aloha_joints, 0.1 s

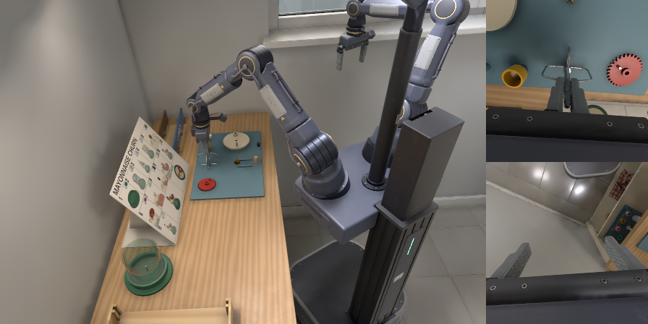R joints 2 4 15 98 -21 83 16, 381 -231 337, 0 0 -100, 0 100 0, 110. L joints -4 44 -41 84 12 52 27, 501 402 100, 0 0 -100, -86 50 0, 9. Torso joints 581. Base. Camera -600 794 1001, 68 -34 -65, -50 -86 -7
[-0.072, 0.761, -0.724, 1.463, 0.211, 0.901, 0.467, 0.08, 0.031, 0.063, 0.254, 1.718, -0.359, 1.451, 0.284, 1.00, 0.581, 0.000, 0.000, 0.000]

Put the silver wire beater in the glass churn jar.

[-0.103, 0.709, -0.746, 1.448, 0.185, 0.967, 0.481, 0.00, 0.031, 0.062, 0.254, 1.719, -0.359, 1.451, 0.284, 1.00, 0.581, 0.000, 0.000, 0.000]
